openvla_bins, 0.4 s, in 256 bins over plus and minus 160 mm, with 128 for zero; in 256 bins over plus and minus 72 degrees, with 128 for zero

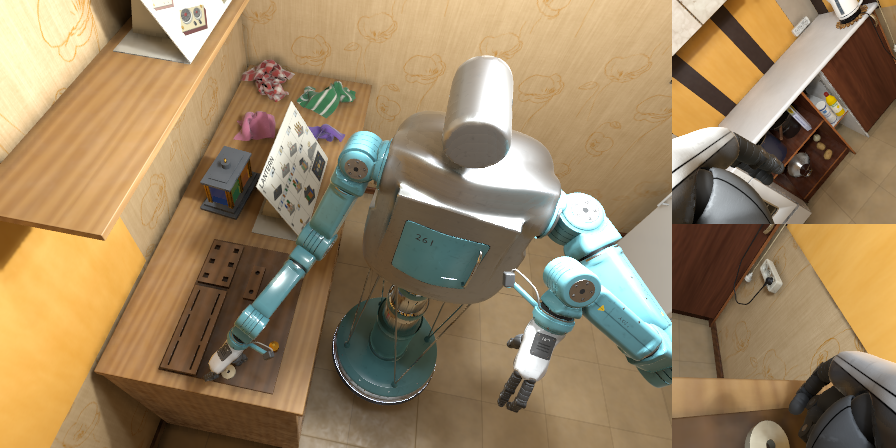R -309 419 1207, -6 58 82, -84 41 -36, 32, tips 16 14 108, 16 80 109, 6 44 74. L 330 283 806, -7 57 82, 33 -76 56, 96, tips 15 12 123, 21 -106 124, 4 -106 125. Base. Camera 1271, 7 -57 -82

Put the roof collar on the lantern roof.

126 139 143 128 128 128 85 128 128 128 128 128 128 128 128 128 128 128 128 128 128 128 255 128 128 128 128 128 128 128 128 128 128 128 128
